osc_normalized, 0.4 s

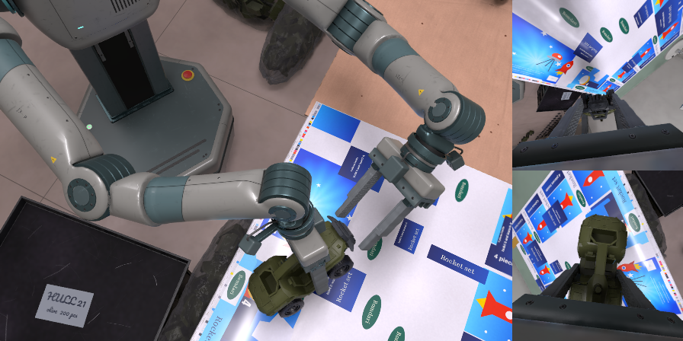R 785 72 183, 34 5 -94, -94 11 -33, 89. L 777 175 241, 16 -71 -69, 94 -11 33, 69. Camera 852 -89 1037, -31 20 -93, 54 84 0

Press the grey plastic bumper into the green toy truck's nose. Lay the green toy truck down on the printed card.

[-0.038, -0.033, -0.130, -0.178, 0.063, 0.208, -0.23, -0.113, 0.362, 0.213, 0.000, 0.000, 0.000, -0.08]
